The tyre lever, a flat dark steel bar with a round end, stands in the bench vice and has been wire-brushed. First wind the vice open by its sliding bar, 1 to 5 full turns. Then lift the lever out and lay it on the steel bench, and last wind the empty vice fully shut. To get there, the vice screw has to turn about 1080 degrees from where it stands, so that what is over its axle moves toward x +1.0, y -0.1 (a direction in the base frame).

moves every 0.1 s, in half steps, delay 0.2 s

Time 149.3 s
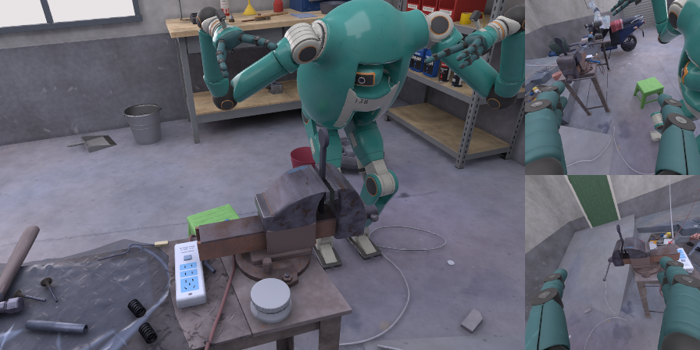C530 R487560503550531419414528458126t500425646i512574647m488574647e461610579 L626572523411538475482521596126t500575645i512426647m488426647e699616565

hold
R500504500 L500504500
R500514500e499510507 L500514500e510508506
R502526499e499520510 L500528500e517518506
R502538499e499530510 L500538500e517530506
R499548498500500500500e503540510 L499546498501500502500e514538508
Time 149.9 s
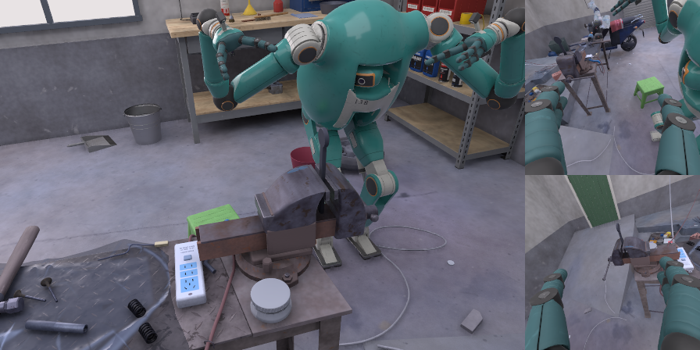C530 R487562503550531419414528458126t500425646i512574647m488574647e462611579 L626574523411538475482521596126t500575645i512426647m488426647e700617565

R499556498e509548511 L500556500e511546512
R500554500e508546509 L500554500e509546508
R500548500e504542507 L502550499e509542504
R500544500e503540505 L502544499e509540500
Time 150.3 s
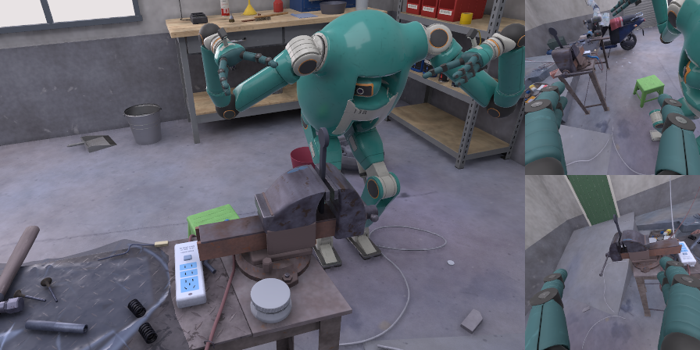C530 R487573503550531419414528458126t500425646i512574647m488574647e462620582 L626585523411538475482520596126t500575645i512426647m488426647e703625568

R500542500e502538503 L500542500e508538498
R500546500e505540504 L500544500e508540498
R500546500e504540502 L500546500e507540496
R502544499e502540503 L500544500e509542495
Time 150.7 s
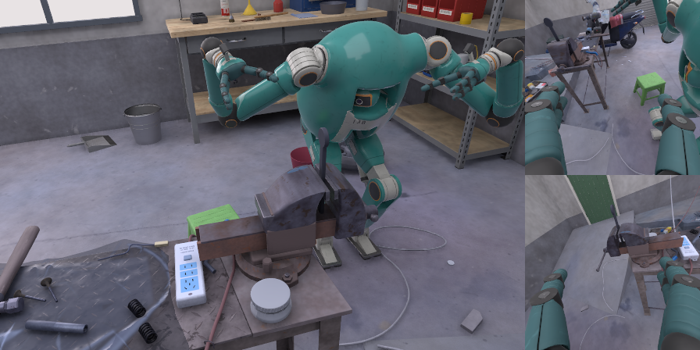C530 R487581503550531419414528458126t500425646i512574647m488574647e463630583 L626594522411537475482521596126t500575645i512426647m488426647e705635568

R500546500e504542502 L500546500e509542495
R500546500e504542502 L500546500e510542494
R500544500e504542502 L498544501e509540492
R500540500e502536503 L498538501e512536489
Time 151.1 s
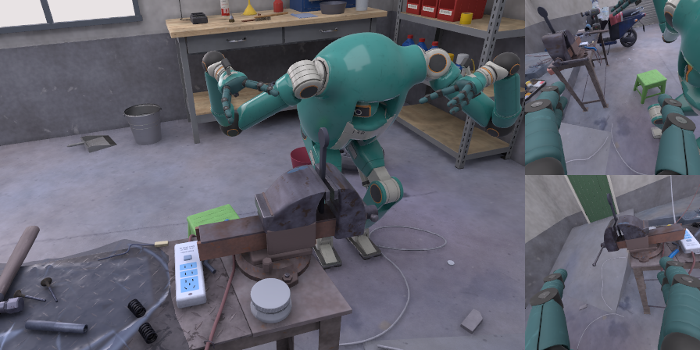C530 R487593503550531419414528458126t500425646i512574647m488574647e464639584 L626605522411538475482521596126t500575645i512426647m488426647e707644568

R499530503e497530502 L500530500499500498500e514528480
R499516503e497516502 L501516502e512516484
Re498504504 L499504503e506504494
Le502498503
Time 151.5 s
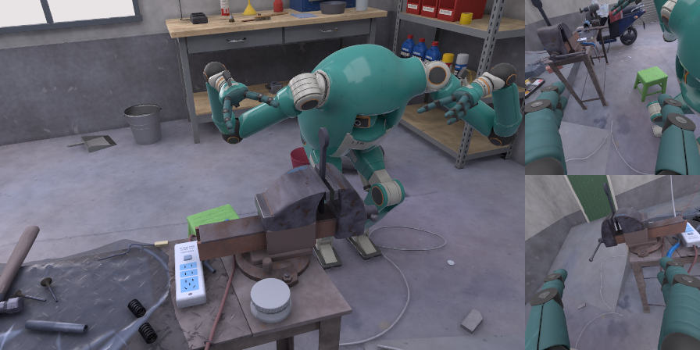C530 R487600503550531419414528458126t500425646i512574647m488574647e464647585 L626612522411538475482521596126t500575645i512426647m488426647e709652565

hold
hold
hold
hold
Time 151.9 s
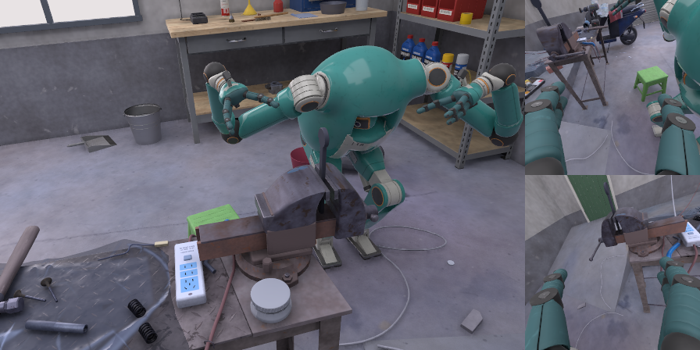C530 R487600503550531419414528458126t500425646i512574647m488574647e464647586 L626612523411538475482521596126t500575645i512426647m488426647e710652565

R500500500
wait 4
R507494489501500502500t500506500i500494500m500494500 L495508482505496504500
R516484475500502504500t500512500i500488500m500488500 L486516464508490507500
R524476461501504506500t500511500i500489500m500489500 L481526446515484510500
R530470455504504507500t500509499i500490499m500490499 L477530435519480512500
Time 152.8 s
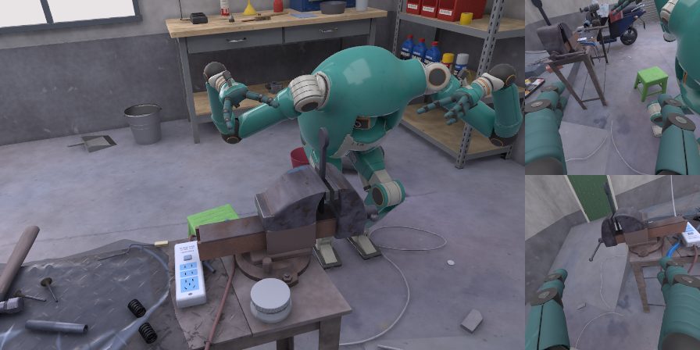C530 R487599503550531419414528458126t500426646i512572647m488572647e463647585 L625613521411537475481520596126t500575645i512426647m488426647e710653565

R533466449504506507500t500507500i500489500m500489500 L474536425521476513500
R536464445503506510500t500506500i500489500m500489500 L472538422521474513500
R536464442501506511500t500506500i500488500m500488500 L469538421521474513500
R536464442503506510500t500507500i500489500m500489500 L468538419521474516500e457528476
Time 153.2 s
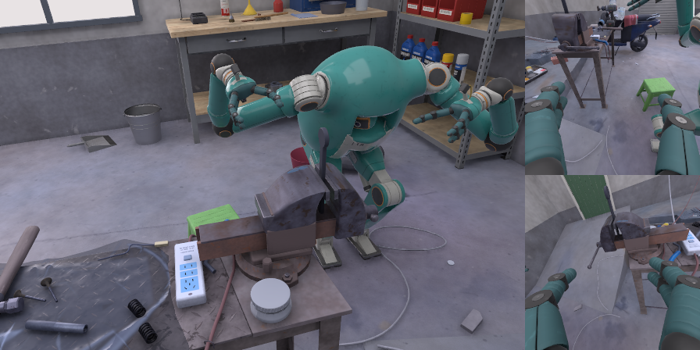C530 R492594495546535418412525460103t500439646i512559647m488559647e457636579 L621618510411534469469508595126t500575645i512426647m488426647e706657562

R536464442502506508500t500507500i500489500m500489500 L467538418522474515500e451530475
R535464441502506508500t500508500i500488500m500488500 L467538418522474515500
R535466441502506508500t500508500i500488500m500488500 L465536419522474515500
R535468441503506510500t500509500i500488500m500488500 L466538420522472515500
